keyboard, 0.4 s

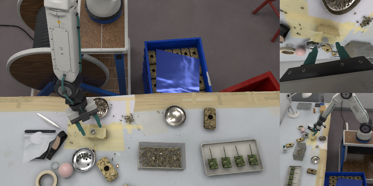R -178 1049 262, 26 83 -50, 88 0 47, 60. Camera 1136, 2 93 37, 100 -2 0

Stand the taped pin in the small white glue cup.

> a11 r52 w20
